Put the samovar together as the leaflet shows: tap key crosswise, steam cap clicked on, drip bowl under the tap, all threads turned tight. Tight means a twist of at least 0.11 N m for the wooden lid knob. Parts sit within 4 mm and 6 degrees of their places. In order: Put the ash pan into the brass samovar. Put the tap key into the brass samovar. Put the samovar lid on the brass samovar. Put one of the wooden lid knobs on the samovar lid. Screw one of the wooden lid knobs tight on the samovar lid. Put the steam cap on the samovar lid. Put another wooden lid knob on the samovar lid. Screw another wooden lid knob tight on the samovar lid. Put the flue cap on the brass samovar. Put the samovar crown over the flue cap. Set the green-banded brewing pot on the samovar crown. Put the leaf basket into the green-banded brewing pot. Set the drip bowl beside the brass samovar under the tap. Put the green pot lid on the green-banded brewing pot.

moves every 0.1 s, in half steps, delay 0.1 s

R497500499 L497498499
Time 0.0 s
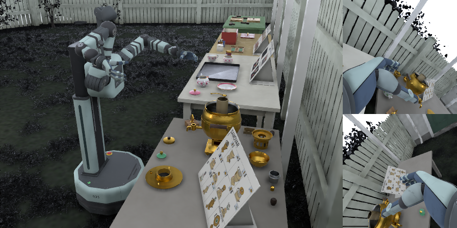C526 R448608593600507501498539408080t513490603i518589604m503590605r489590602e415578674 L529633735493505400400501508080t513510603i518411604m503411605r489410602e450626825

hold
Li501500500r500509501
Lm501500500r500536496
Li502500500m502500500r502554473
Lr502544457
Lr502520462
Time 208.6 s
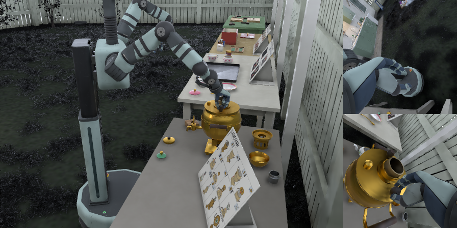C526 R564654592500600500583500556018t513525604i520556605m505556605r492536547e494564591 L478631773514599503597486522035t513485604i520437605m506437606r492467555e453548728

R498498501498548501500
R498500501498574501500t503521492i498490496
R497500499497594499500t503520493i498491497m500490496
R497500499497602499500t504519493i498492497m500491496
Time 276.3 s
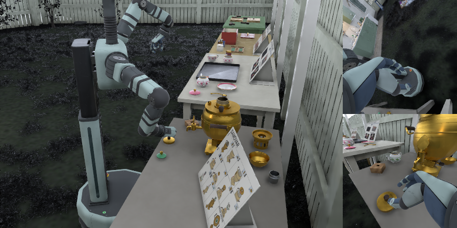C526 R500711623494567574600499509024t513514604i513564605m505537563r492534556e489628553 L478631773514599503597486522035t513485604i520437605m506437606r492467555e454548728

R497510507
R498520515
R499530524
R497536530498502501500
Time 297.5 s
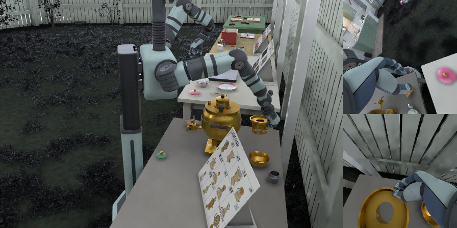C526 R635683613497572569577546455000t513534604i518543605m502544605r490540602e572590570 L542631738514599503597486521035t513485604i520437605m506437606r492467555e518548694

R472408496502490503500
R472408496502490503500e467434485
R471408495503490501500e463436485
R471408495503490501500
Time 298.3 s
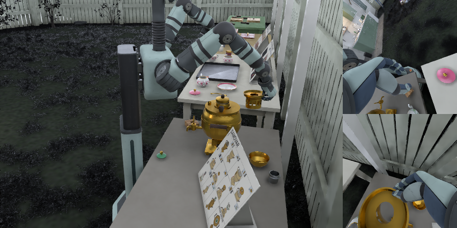C526 R622644612486571569582548468000t513534604i518543605m502544605r490540602e555560562 L542631738514599503597486521035t513485604i520437605m506437606r492467555e518548694

R472408496502490503500
R467410497501490502500
R462414495503488501500
R449430494504484502500
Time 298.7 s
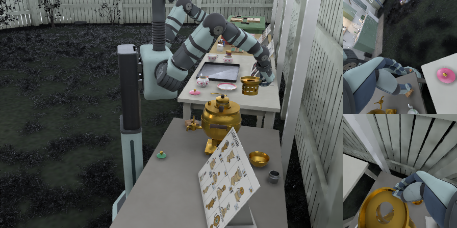C526 R615625612480570569583549475000t513534604i518543605m502544605r490540602e544551558 L542631738514599503597486521035t513485604i520437605m506437606r492467555e518548694

R436452492502478503500
R424484491503474505500m502491495r500498499
R416508491505470504500
R415524492505468504500
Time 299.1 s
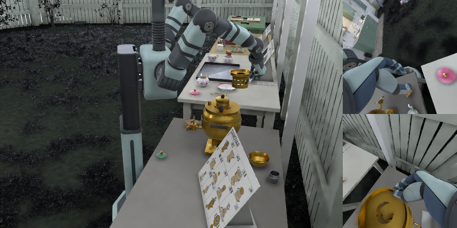C526 R600618611467568566585551490000t513534604i518543605m502544604r490540602e535546551 L542631738514599503597486521035t513485604i520437605m506437606r492467555e518548694

R418530492505470504500
R430528494505476504500
R447520495504482502500
R472510496501490502500
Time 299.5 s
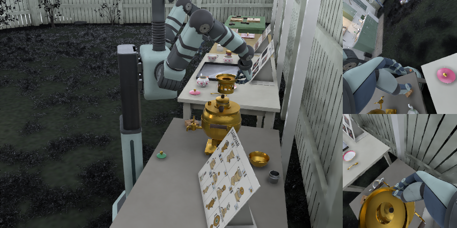C526 R584624609453565560584553509000t513534604i518543605m501544604r489540602e530546545 L542631738514599503597486521035t513485604i520437605m506437606r492467555e518548694

hold
R497498499i498481489r501497499
hold
hold
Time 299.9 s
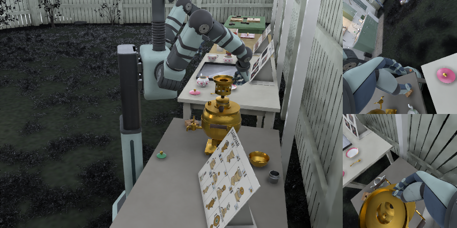C526 R582625609451565558584553512000t513534604i517543605m501544604r490540602e530546544 L542631738514599503597486521035t513485604i520437605m506437606r492467555e518549694

hold
hold
R497500499
hold
hold
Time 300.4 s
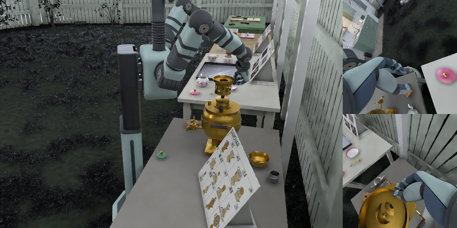C526 R582625609451565558584553511000t512534604i517543605m501544604r490540602e530546544 L542631738514599503597486521035t513485604i520437605m506437606r492467555e518548694

hold
R497506499
R499514498503500501500
R501526497504502500500
R501534497504502500500
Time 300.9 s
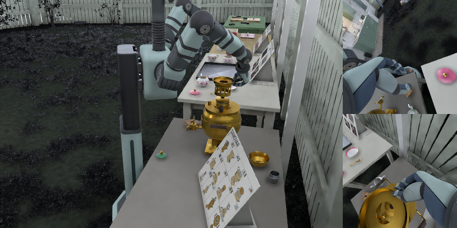C526 R582628609451564559584553512000t512534604i517543605m501544604r490540602e531547544 L542631738514599503597486521035t513485604i520437605m506437606r492467555e518548694

R499538498
R497540499i499481490m503490494
R497538499
R497532499m502492496
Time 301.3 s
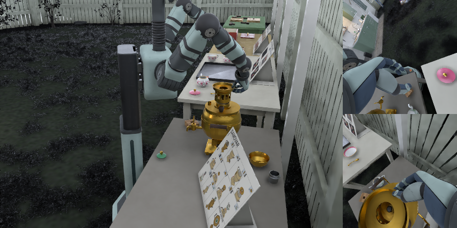C526 R582636609451563560584553512000t513534604i517543605m504545604r490540602e536550544 L542631738514599503597486521035t513485604i520437605m506437606r492467555e518548694

R496524498m499496499
R495520496500500500500t503531482m498497499
R495522496t503531482i498482491m499492496r500497498
R496524498
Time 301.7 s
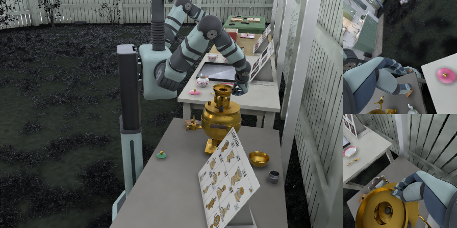C526 R583639609452563561585552513000t516533604i518543605m504544604r490538601e539551544 L542631738514599503597486521035t513485604i520437605m506437606r492467555e518548694

hold
hold
R489518497
hold
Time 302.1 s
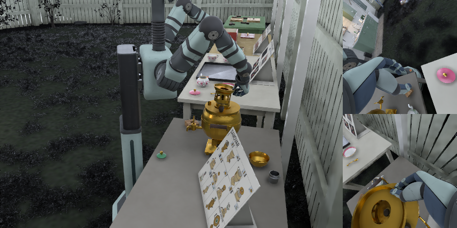C526 R584640609452563561585552513000t520534604i519543606m505542603r490536600e540552544 L542631738514599503597486521035t513485604i520437605m506437606r492467555e518549694

hold
R489512497
R491506496
R492496498
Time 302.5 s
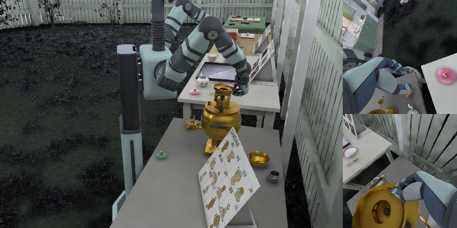C526 R583640609452563561584552513000t520534604i519543606m505542603r490536600e540552544 L542631738514599503597486521035t513485604i520437605m506437606r492467555e518549694

R493486500
R494478499
R497472499
R497476499t500530483i497480490m499493496
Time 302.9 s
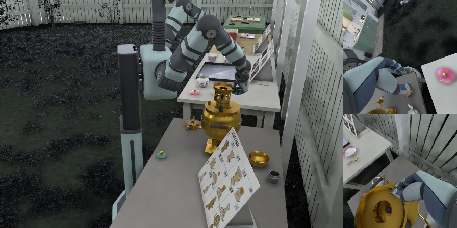C526 R582636609452563561584552512000t518534604i519544606m505543604r490536600e536550544 L542631738514599503597486521035t513485604i520437605m506437606r492467555e518548694

R497482499
hold
hold
R499498498
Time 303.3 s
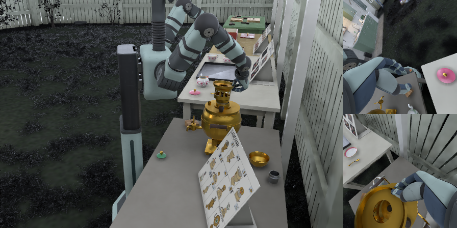C526 R582634609452563560584552512000t518535604i518544606m503543604r490536600e535549543 L542631738514599503597486521035t513485604i520437605m506437606r492467555e518548694

hold
hold
R498498497504500495500t502530483i498479489
R496500493508502490500
R495508492510502489500
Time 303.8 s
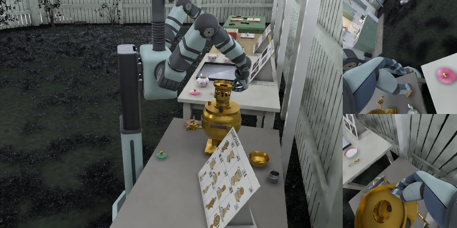C526 R583634609453563561585551513000t518535604i518544606m503543604r490536600e535549543 L542631738514599503597486521035t513485604i520437605m506437606r492467555e518548694

R496516493508500490500
R497526495
R499532498502500499500
R499528498
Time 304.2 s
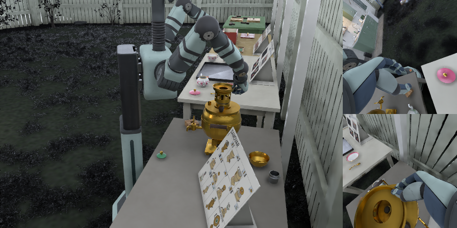C526 R582638607457563564588544515000t518535604i517544606m503542603r490536600e536552539 L542631738514599503597486521035t513485604i520437605m506437606r492467555e518548694

R497518499
R496510500
R496506500t503530483m501493496r500500501
hold
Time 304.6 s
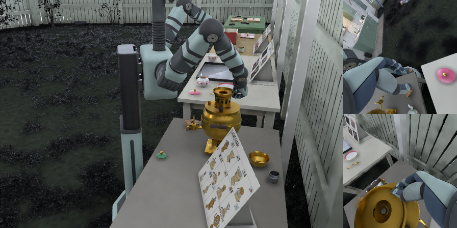C526 R583642608457563565588544515000t518535604i517544606m503542603r490536600e539554540 L542631738514599503597486521035t513485604i520437605m506437606r492467555e518548694

R497500499500500500500
hold
Rr501498499
R497500499500500500500t502523488i499483492m502494497
Rt501508497i500494498m501498499r500499500
Rt500499500i500501500m500501500r500501500
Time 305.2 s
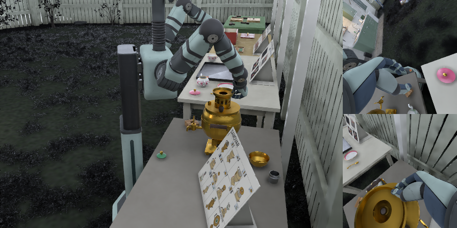C526 R582643608458563565589544515000t518535604i517544606m502542603r490536601e540554540 L542631738514599503597486521035t513485604i520437605m506437606r492467555e518548694

Rr499502500
Ri499501500m499501500
Rt500500499i500501500m499501500r500502500
Rt500498500i500503500m499503500r500504500
Rt498494500i500508499m500507501r500509501
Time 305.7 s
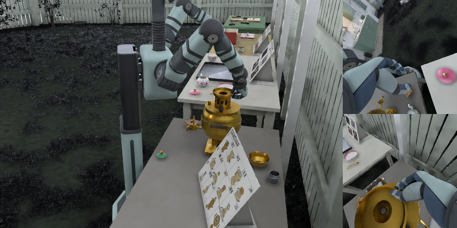C526 R582643608458563565589544515000t518532604i517547606m501544604r490538601e540554540 L542631738514599503597486521035t513485604i520437605m506437606r492467555e518548694

Rt496490500i500510499m501510501r500514501
Rt496491500m501510501r500511500
Rt497494500m502506501r500509500
Rr500507501
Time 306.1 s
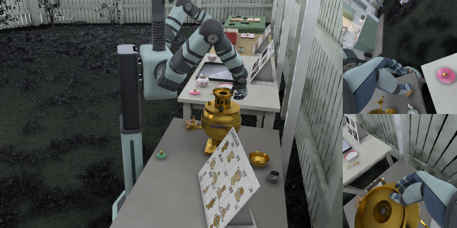C526 R582643608458563565588544515018t515524604i517556605m502554605r490551602e540554540 L542631738514599503597486521035t513485604i520437605m506437606r492467555e518548694

Rt499499500m501501500r500505501
hold
Rm500501500
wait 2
R500488496 L503500498502508499500t500503500i499497500m500497499
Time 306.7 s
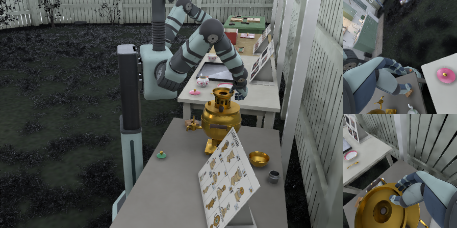C526 R582643608458563565588544515023t513521604i517557605m503557605r490558602e540554540 L542631738514599503597486521035t513485604i520437605m506437606r492467555e518548694

R504474491 L511500495504518500500
R519462477 L516500492506526501500m500497500
R535462466 L521502492507534500500
R555488475500504496500 L524502492506536499500
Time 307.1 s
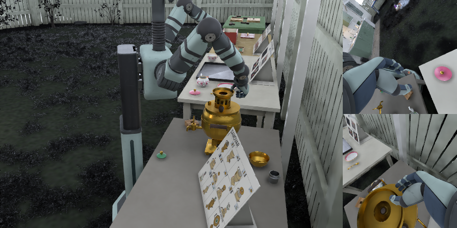C526 R585637604458563565589544515023t513521604i517557605m503557605r490558602e536553537 L545632737514599504599486506041t513487604i520434605m506434605r492467555e520548689

R571518493499506494500 L524502492506536499500
R577534506499506494500 L525502494507536500500
R578538508499506494500 L526502496509536499500
R575538507499508494500 L523502495509536499500
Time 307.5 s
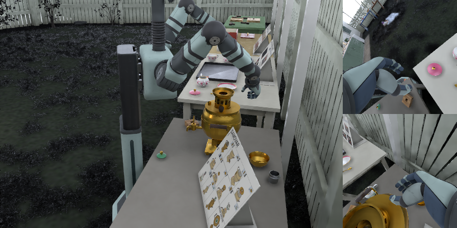C526 R599640603462565566590541511023t513521604i517557605m503557605r490558602e544557540 L550632736516599505597486482041t513488604i520434605m506433605r492467555e522548684

R572536507499508494500 L519500493506536499500
R574536506499508494500 L521500492506536499500
R575538507497508492500 L522502493509536499500
R575540507497508492500 L523502495509536499500
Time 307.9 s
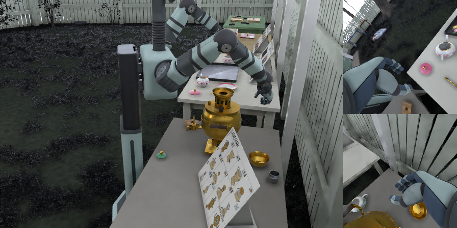C526 R616648604468567567592538506023t513521604i517557605m503557605r490558602e555565546 L556633734518598506589487456041t513488604i520434605m506433605r492467555e522548677

R571542505499508494500 L523502495506536499500
R559552496499510491500 L525502494506536499500
R541562486498512489500 L522502493507536500500
R515570474497514488500 L522500493509536499500
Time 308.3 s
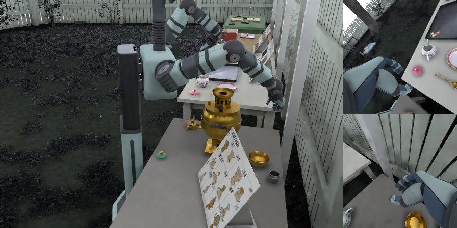C526 R632658604475570567594533500023t513521604i517557605m503557605r490558602e564577551 L561633733520598506573490433041t513488604i520434605m506433605r492467555e522548672

R491574466496516486500 L522502493508536497500
R474574462496516486500 L522502493506536499500
R470568462497514488500 L520502495507536500500
R471558469496510490500 L523502495509536499500
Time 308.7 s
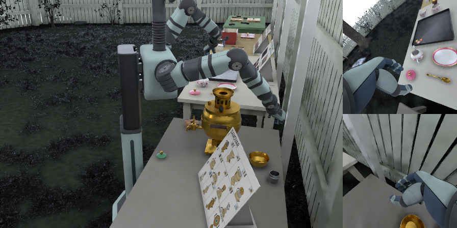C526 R633674597489573567596524489023t513521604i517557605m503557605r490558602e567584549 L567634732522597506552494415041t513488604i520434605m506433605r492467555e522548668

R478544476497508492500 L523502495509536499500
R488522489 L523502495506536499500e503504486
R493506497 L523502495506536499500e503502489
L520502495507536500500
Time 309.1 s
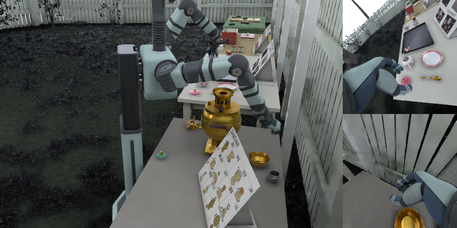C526 R629685592497575567597519483023t513521604i517557605m503557605r490558602e568589546 L572635730524597506527499404041t513488604i520434605m506433605r492467555e522548665

L520504495507536500500
L520504495506536499500
L519504493506536499500
L518506491508536497500
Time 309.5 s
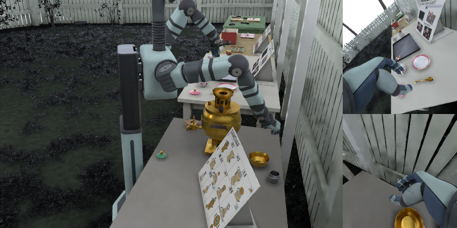C526 R629685592497575567597519483023t513521604i517557605m503557605r490558602e568589546 L578635729525597504500505400041t513488604i520434605m506433605r492467555e521548665

L516506492509536499500
L516506492507536500500
L514508492506534499500
L508504495503520498500
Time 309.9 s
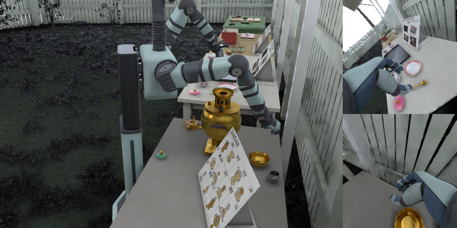C526 R629684592497575567597519483023t513521604i517557605m503557605r490558602e568589546 L582637727527596503473511404041t513488604i520434605m506433605r492467555e521547666

hold
hold
L498500501500500500500
hold
hold
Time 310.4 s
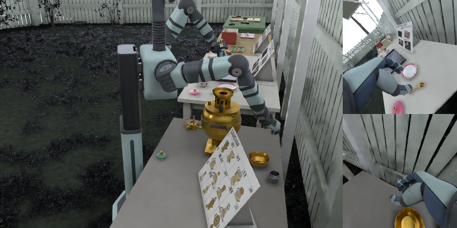C526 R629684592497575567597519483023t513521604i517557605m503557605r490558602e568589546 L584637726527596502465512407041t513488604i520434605m506433605r492467555e521547668

L496498500
R499498503 L496498500
hold
hold
hold
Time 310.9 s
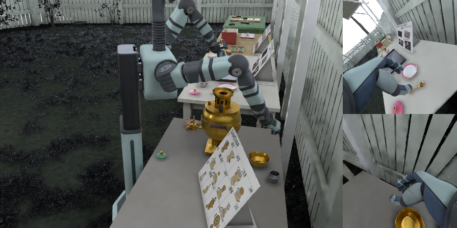C526 R629684592497575567597519483023t513521604i517557605m503557605r490558602e568589546 L583637726528596502465512407041t513488604i520434605m506433605r492467555e521547668

L507506493501514497500
L520516483501530494500
L527530471496534490500
L530540460489532486500
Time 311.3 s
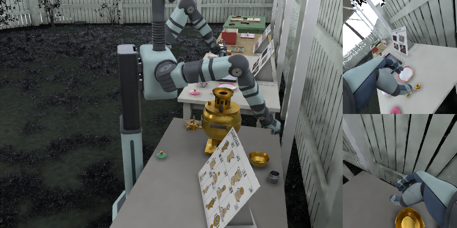C526 R629684592497575567597519483023t513521604i517557605m503557605r490558602e568589546 L587640723530595499452514413041t513488604i520434605m506433605r492467555e521547670

L528548450487530482500
L523554446487530482500
L519556443488532484500
L516554443487532482500
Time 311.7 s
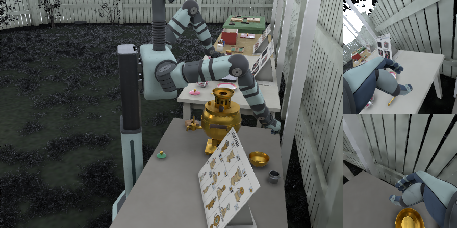C526 R629684592497575566597519483023t513521604i517557605m503557605r490558602e568589546 L593651711539590482435513425041t513488604i520434605m506433605r492467555e526551680

L512548440485530483500
L507540439486530485500
L501526441488532489500
L497514443490534495500
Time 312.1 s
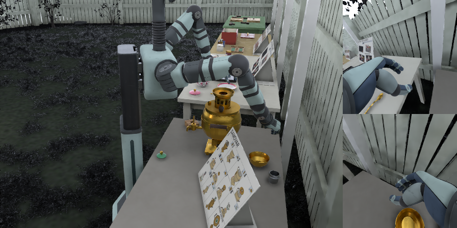C526 R629684593497575566597519483023t513521604i517557605m503557605r490558602e568589546 L596660698542583464421514440041t513488604i520434605m506433605r492467555e532559693

L493502443490536499500
L489496441490536504500
L485490441492536505500
L484486440492536505500
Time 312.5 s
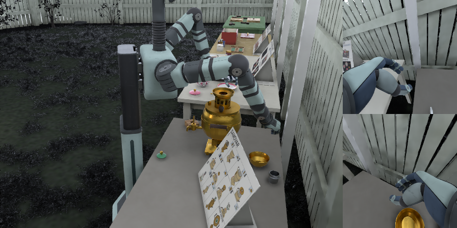C526 R629684593497575566597519483023t513521604i517557605m503557605r490558602e568589546 L593660683528580447407510465041t513488604i520434605m506433605r492467555e532563700

L481484439489536505500
L481484439489536505500e505502492
L481484439492536505500e507502489
L483484438492536505500e508502490
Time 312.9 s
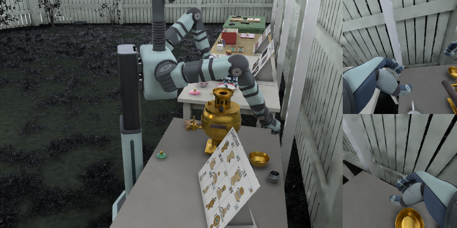C526 R629684593497575566597519483023t513521604i517557605m503557605r490558602e568589546 L589658671512577438401505487041t513488604i520434605m506433605r492467555e532563700

L483482438490536504500
L483484438490536504500
L483484438490536504500
L483484438492536505500
